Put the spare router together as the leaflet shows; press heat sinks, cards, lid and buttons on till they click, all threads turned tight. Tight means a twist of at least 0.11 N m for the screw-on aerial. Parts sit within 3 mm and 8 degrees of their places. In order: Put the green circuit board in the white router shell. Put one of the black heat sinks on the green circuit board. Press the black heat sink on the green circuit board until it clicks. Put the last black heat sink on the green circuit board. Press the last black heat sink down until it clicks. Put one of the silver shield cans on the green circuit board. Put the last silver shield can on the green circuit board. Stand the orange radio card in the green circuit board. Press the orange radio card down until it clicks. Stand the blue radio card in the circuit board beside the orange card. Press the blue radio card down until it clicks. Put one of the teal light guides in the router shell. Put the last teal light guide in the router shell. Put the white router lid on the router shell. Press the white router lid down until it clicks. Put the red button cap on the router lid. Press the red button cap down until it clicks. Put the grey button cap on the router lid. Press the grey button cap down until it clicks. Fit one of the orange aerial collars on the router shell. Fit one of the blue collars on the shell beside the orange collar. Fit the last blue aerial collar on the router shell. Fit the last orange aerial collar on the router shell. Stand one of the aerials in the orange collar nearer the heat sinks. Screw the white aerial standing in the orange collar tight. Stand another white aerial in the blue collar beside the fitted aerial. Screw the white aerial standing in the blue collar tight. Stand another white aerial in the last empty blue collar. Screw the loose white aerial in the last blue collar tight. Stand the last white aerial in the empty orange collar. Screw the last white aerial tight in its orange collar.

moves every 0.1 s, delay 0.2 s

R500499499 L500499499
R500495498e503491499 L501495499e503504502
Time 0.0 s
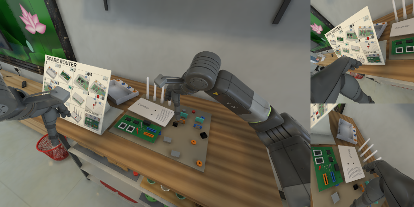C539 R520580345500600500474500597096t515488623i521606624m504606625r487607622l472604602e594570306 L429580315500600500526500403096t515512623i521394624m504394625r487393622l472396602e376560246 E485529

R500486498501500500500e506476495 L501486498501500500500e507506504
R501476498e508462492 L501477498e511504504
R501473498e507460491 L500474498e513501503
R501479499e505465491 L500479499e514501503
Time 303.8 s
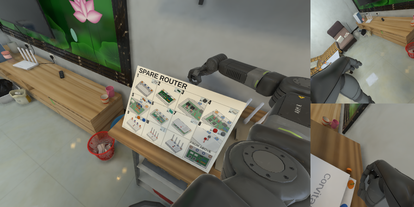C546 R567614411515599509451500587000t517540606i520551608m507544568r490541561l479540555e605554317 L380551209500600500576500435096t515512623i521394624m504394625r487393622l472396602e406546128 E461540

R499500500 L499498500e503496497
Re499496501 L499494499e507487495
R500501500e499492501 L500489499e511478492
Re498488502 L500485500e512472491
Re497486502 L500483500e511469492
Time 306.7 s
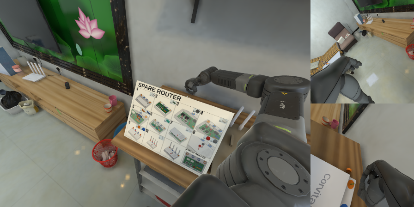C543 R562629416515598509451500587000t517540606i520551608m507544568r490541561l479540555e598556324 L376553214500600500576500435096t515512623i521394624m504394625r487393622l472396602e411537127 E461540

hold
hold
hold
hold
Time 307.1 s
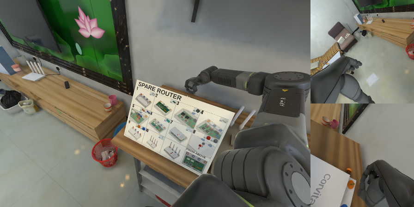C544 R562627416515598509451500587000t517540606i520551608m507544568r490541561l479540555e598553325 L376553213500600500576500435096t515512623i521394624m504394625r487393622l472396602e411537127 E461540

hold
Ri500499500
Rt500496506i498506508
Rt500480516i496525518m500500502r500500501
Rt497460518i495545516m500500504r500500502l500500502
Rt497457510i498542507m500500506
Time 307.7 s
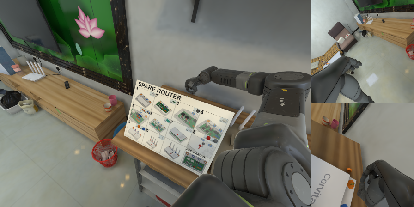C544 R562627416515598509451500587003t517534614i518560618m507544568r490541561l479540555e598553325 L376553213500600500576500435096t515512623i521394624m504394625r487393622l472396602e410537127 E461540

Rt500471502i500525499r500500502
Rt500486498i500512497r500500502l500500502
Rt500493498
Ri500503499r500500502
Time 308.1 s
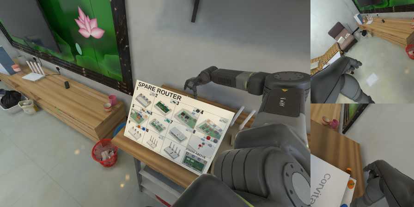C544 R562628416515598509451500587067t516491624i515603625m507544574r490541564l479540557e598553325 L376553213500600500576500435096t515512623i521394624m504394625r487393622l472396602e410537127 E461540

Rl500499501
R499500500500501500500t500507502i500498501
R497499502500507501500t500513502i500493502
R495498503500515502500t500516501i500489501
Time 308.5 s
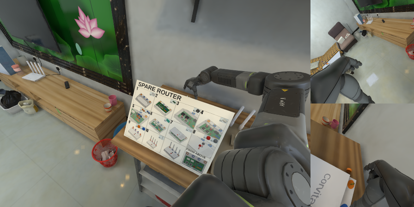C544 R562628416515598509452500587070t515489623i515605624m507544574r490541566l478539559e598553325 L376553213500600500576500435096t515512623i521394624m504394625r487393622l472396602e410537127 E461540

R492497505501524503500t500512500i500488501e493499506
R490496506501530504500t500509500i500489500e491502508 Le498503501
R489496507501533504500t500511500i500488500e487503511 Le498501501
R490496507501534505500t500514500i500489500e483501514
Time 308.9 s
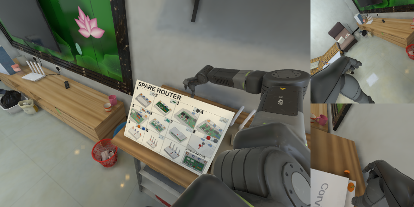C544 R560626417513599505478498597046t515506625i515591626m507544574r490541566l478539559e596552326 L377552213500600500576500435096t515512623i521394624m504394625r487393622l472396602e410537127 E461540

R489497506501535505500i500489500e479499516
R490496506501534504500t500509500i500488500
R493496504501523503500t500504500i500492500
R496498502t500503499i500495499m500500499
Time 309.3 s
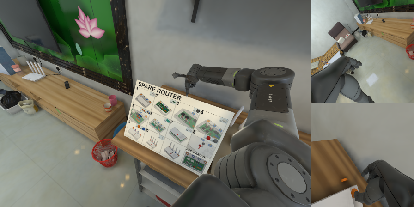C544 R556626419508600501523497597025t515520625i515576626m507544574r490541566l478539559e588553332 L376553213500600500576500435096t515512623i521394624m504394625r487393622l472396602e410537127 E461540

R499500501500502500500t500499500i500498500m499500500
Rt500499500
R500499500t500503500i500496500m500500499
Rt500502500i500498500m501500500
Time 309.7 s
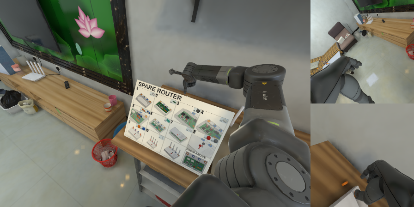C544 R555625420507600501532497595021t515521624i515571626m506544574r490541566l478539559e586553334 L376552213500600500576500435096t515512623i521394624m504394625r487393622l472396602e410537127 E461540

Rt500503499i500497499
R498500501500505500500t499500500i499500500m500500501
R496500502500512501500t500502500i500498500
R493500504499520502500t501506499i501494499m499500499r500500499l501500499
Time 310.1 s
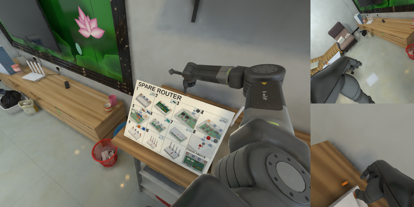C544 R555625420507600501536497593017t515524624i515569625m507543574r490541566l478539559e585553334 L376552213500600500576500435096t515512623i521394624m504394625r487393622l472396602e410537128 E461540

R491501506499526502500t500501500i500501500m500500499r500499500l501500500
R489505507499529502500i499502500m500500501
R489510506500530502500m500500501l500500501
R493517504500522502500
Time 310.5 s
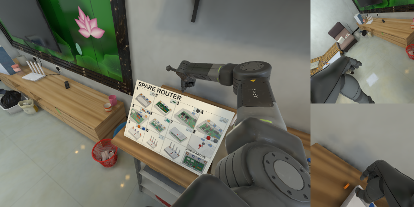C544 R552627422504600498566499575015t515526624i515568625m506543574r490540566l479539559e575553339 L376553213500600500576500435096t515512623i521394624m504394625r487393622l472396602e410537127 E461540

R496521502500511501500
R500517500e489505504
R500508500500501500500
hold
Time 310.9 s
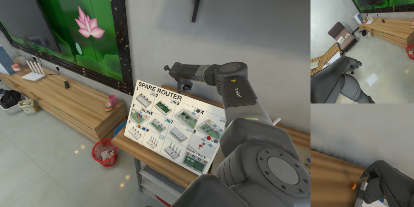C544 R550634423502600497577500564016t515525624i515568625m506543574r490540566l479539560e566557343 L376553213500600500576500435096t515512623i521394624m504394625r487393622l472396602e410537127 E461540

hold
hold
hold
R500502500
R500504500
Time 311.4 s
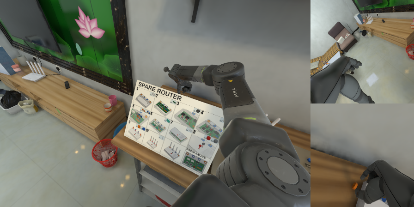C544 R550634423502600497577500564016t515525624i515568625m506543574r490540566l479539560e565557343 L376553213500600500576500435096t515512623i521394624m504394625r487393622l472396602e410537127 E461540

R500506500
R500505500
R500505500
R500505500
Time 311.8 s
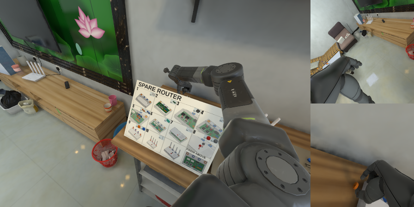C544 R550636423502600497577500564016t515525624i515568625m506543574r490540566l479539560e565558343 L376553213500600500576500435096t515512623i521394624m504394625r487393622l472396602e410537127 E461540

R500506499
R500506499
R499506500
R499505500500499500500
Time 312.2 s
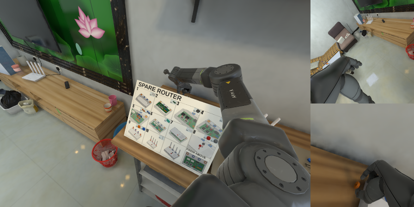C544 R550639422502600497577500564016t515525624i515568625m506543574r490540566l479539560e564559343 L376553213500600500576500435096t515512623i521394624m504394625r487393622l472396602e410537127 E461540

R500505500
R500505500
R500506500
R499505500
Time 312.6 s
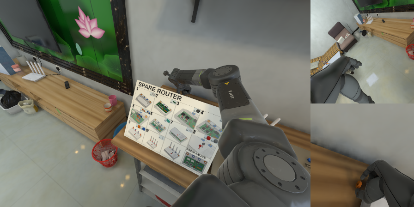C544 R550641423502600497576500565016t515525624i515568625m506543574r490540566l479539560e563560343 L376553213500600500576500435096t515512623i521394624m504394625r487393622l472396602e410537127 E461540

R500503500
hold
hold
hold
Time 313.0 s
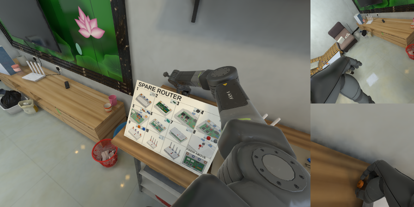C544 R550643423502600497576500565016t515525624i515568625m506543574r490540566l479539560e563561343 L376553213500600500576500435096t515512623i521394624m504394625r487393622l472396602e410537127 E461540

Rt500504500i500497500
Rt500505500i500496500
Ri500496500
Rt500504500i500496500
Rt500503500i500496500
Rt500504500i500495500
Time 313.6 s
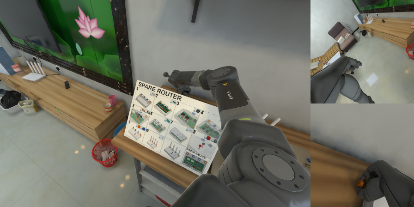C544 R550643423502600497576500565008t515530624i515564625m506543574r490540566l479539560e563561343 L376553213500600500576500435096t515512623i521394624m504394625r487393622l472396602e410537127 E461540

Rt500502499i500497499
Rt501506498i501493498m500500498r500501498l500500498
Rt501509497i502491497m500500497r500500497
Rm500500497l501500497
Rt501510497i501491497m500500497r500500497
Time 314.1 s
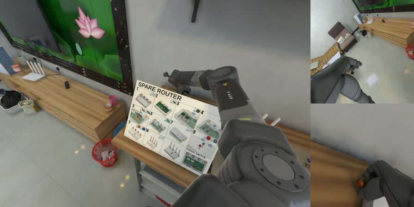C544 R550643423502600497576500565007t515531624i515562625m506544573r490540564l479539558e563561343 L376553213500600500576500435096t515512623i521394624m504394625r487393622l472396602e410537127 E461540

Rm500500497r500500497l501501497
Rt501509498m500500497
Rm500500497r500500497l500500498
R499493500m500500497l500500498
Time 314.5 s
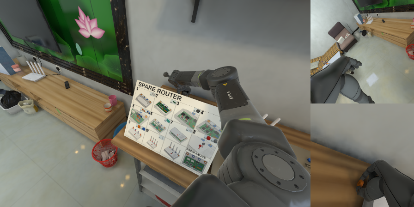C544 R550643423502600497576500565006t515532624i515562625m506544569r491540561l479540555e563561343 L376553213500600500576500435096t515512623i521394624m504394625r487393622l472396602e410537127 E461540

R499486500m500500497r499501497l500500498
R500481500
R500481500m500500497l500501498
R500485500
